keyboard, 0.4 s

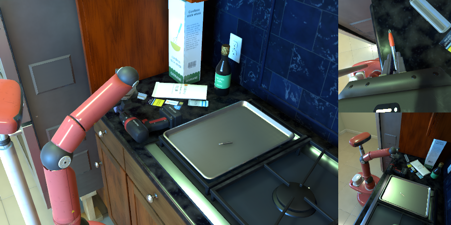R -206 817 1159, -27 87 41, 84 0 55, 10. Camera 1770, 0 59 81, 100 1 0

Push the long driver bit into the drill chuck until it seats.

> d5 s9 x9
